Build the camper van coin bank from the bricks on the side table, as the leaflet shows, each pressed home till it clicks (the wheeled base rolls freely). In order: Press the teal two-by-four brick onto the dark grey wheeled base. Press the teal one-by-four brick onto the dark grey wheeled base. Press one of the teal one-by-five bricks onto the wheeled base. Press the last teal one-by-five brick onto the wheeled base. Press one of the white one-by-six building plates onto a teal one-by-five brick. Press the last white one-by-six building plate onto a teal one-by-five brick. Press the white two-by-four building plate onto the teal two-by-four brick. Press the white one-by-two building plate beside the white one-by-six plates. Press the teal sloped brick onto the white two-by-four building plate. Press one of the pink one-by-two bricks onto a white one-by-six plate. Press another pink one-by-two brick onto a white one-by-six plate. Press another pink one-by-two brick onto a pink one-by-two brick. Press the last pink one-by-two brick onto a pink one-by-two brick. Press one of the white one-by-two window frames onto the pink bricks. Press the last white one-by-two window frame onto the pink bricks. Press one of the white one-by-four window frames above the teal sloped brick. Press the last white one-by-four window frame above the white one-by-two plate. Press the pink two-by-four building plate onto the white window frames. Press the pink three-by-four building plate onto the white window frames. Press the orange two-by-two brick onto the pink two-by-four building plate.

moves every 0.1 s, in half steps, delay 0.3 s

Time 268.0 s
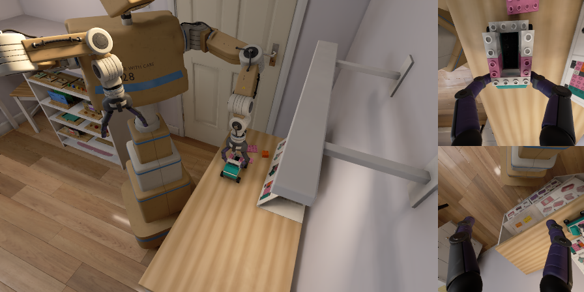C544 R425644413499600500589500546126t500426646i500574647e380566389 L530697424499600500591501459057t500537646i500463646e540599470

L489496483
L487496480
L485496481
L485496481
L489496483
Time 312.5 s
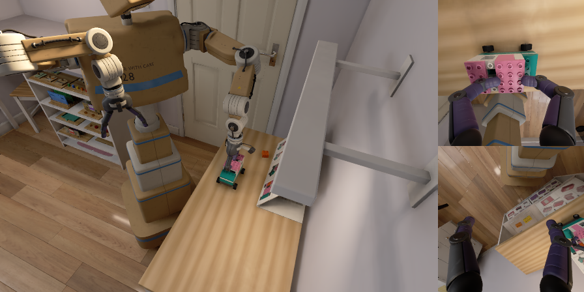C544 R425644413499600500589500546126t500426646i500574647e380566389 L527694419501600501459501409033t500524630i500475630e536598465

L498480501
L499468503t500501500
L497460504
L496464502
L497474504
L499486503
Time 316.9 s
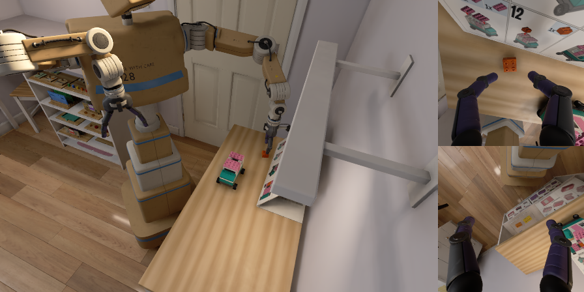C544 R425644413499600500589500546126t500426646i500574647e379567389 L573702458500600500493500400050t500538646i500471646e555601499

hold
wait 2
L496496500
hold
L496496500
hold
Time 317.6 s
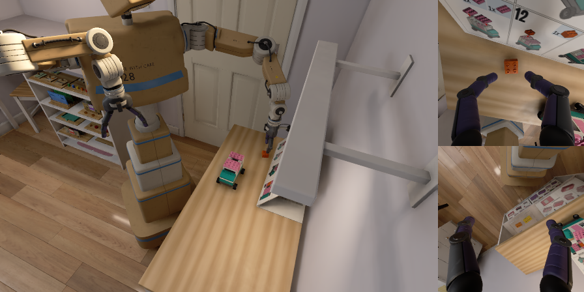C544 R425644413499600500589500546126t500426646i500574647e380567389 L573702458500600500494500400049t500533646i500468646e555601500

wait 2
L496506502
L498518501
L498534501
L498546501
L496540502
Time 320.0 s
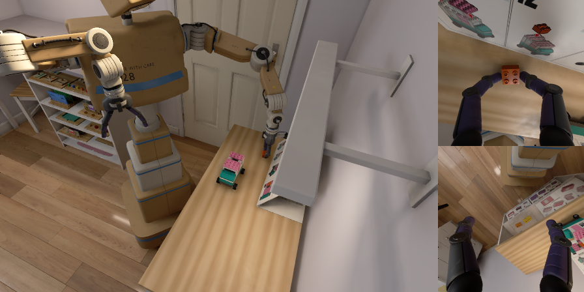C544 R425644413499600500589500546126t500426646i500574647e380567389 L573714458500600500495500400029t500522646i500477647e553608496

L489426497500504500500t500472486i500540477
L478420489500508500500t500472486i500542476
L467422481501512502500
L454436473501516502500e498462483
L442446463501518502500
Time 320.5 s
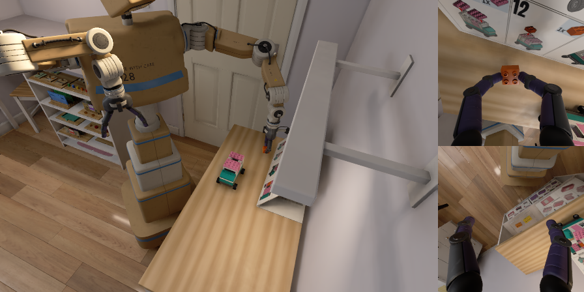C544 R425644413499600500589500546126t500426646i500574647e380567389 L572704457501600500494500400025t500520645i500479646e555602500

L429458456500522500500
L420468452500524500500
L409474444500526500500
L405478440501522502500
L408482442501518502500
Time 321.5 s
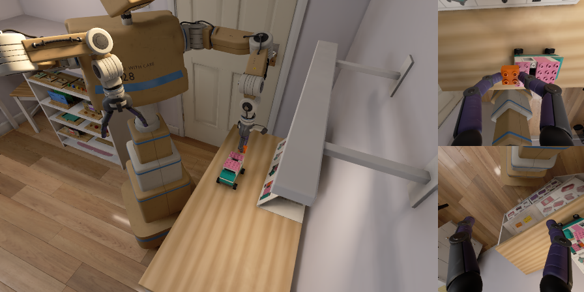C544 R425644413499600500589500546126t500426646i500574647e380566389 L538684434500600500461500408025t500520645i500479646e548591482

hold
hold
hold
hold
L499496503
hold
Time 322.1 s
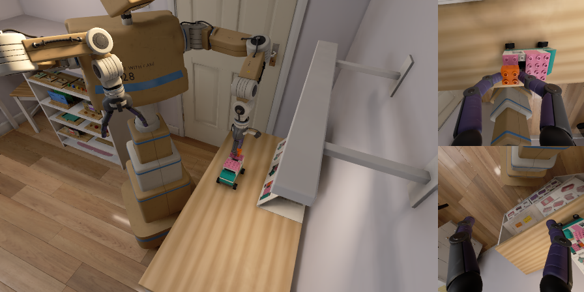C544 R425644413499600500589500546126t500426646i500574647e380566389 L533685431500600500459500409025t500520645i500479646e546592478

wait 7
L496504502502500499500
L496510500504498498500
L496512500
L496510500501500497500
L498510501
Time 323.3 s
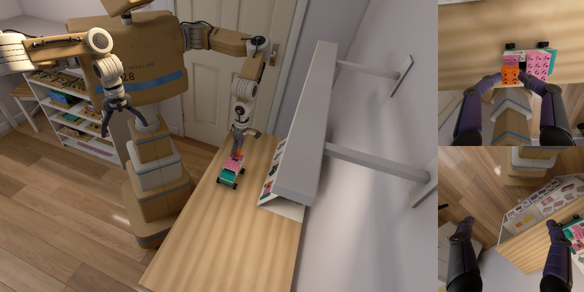C544 R425644413499600500589500546126t500426646i500574647e380566389 L533686432500600501459501409025t500520645i500479646e546592478

L498512501
L497516504
L499516503
hold
hold
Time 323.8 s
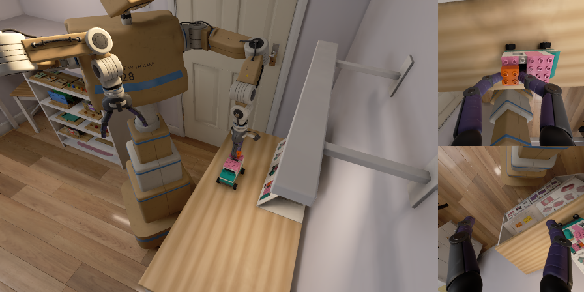C544 R425644413500600500589500546126t500426646i500574647e380566389 L533689431502600501459502409025t500519645i500478646e545594476

L500504504
L500496504
hold
L497498504
L497498504
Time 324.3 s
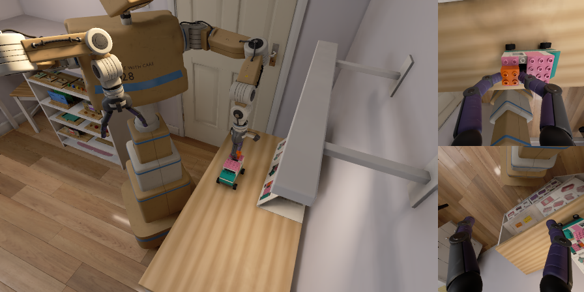C544 R425644413500600500589500546126t500426646i500574647e380567389 L533689431502600502459502409025t500520645i500479646e544594476

hold
hold
hold
Lt500478491i500533485
Lt500492498i500512497
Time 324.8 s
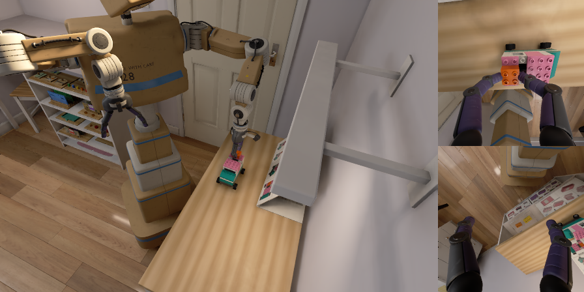C544 R425644413499600500589500546126t500426646i500574647e380566389 L533688431502600502459502409025t500520645i500479646e545594476

Lt500501500i500499500
Lt500503500i500497500
Lt500505500i500496500
Lt500508500i500494500
hold
hold
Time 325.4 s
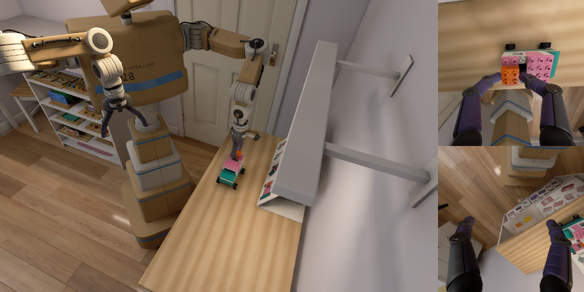C544 R425644413499600500589500546126t500426646i500574647e380566389 L533688431502600502459502409029t500522645i500476646e545594476

L496494502t500501501
L498486501
L496472502
L496450505e500460504
L491432514e498440508
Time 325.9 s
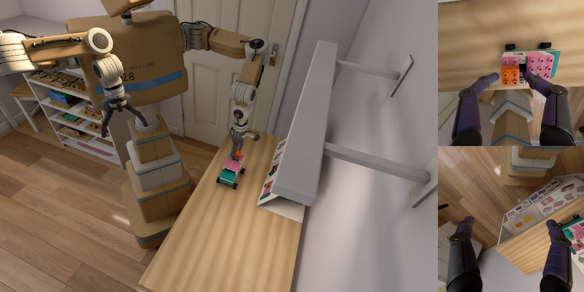C544 R425644413499600500589500546126t500426646i500574647e380566389 L533688431502600502459502409043t500530645i500470647e545594476

L482420530501500502500t500501500e507442526
L471418547499500503500e509438538
L466434556e511450542
L466450556501500502500e508464536
L473472544501500502500
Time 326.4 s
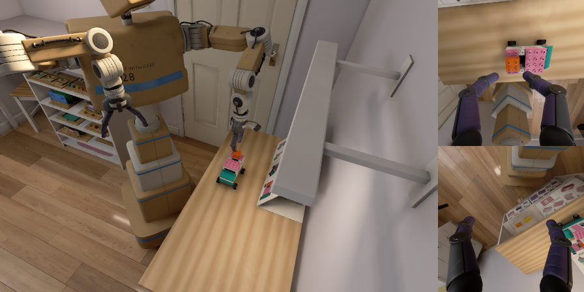C544 R425644413499600500589500546126t500426646i500574647e380566389 L531675434502600501459501409043t500530646i500470647e546583480

L482490530501500502500
L490498515
L494498506
hold
hold
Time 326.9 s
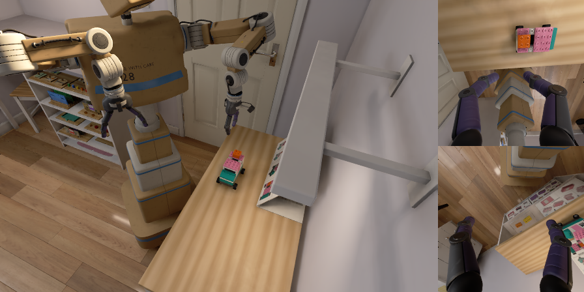C544 R425644413499600500589500546126t500426646i500574647e380567389 L525665446500600499459500409044t500530646i500470647e548575489

hold
hold
hold
hold
hold
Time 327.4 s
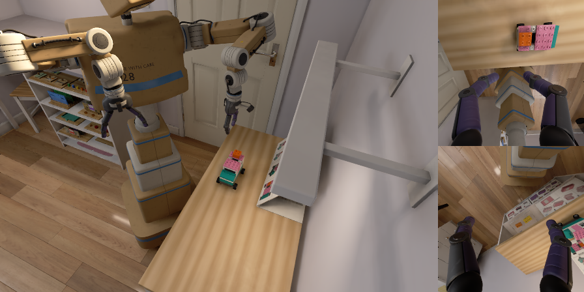C544 R425644413499600500589500546126t500426646i500574647e380566389 L524665446500600500459500409044t500530646i500470647e549575490

hold
hold
hold
hold
hold
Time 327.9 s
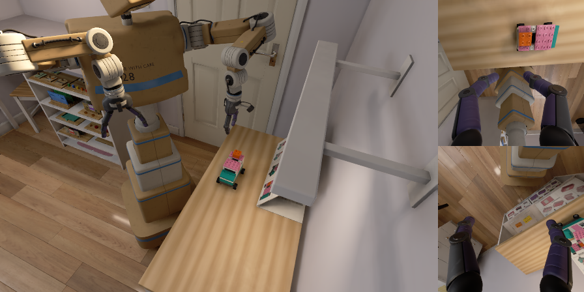C544 R425644413499600500589500546126t500426646i500574647e380566389 L524665446500600500459500409044t500530646i500470647e549575489

done
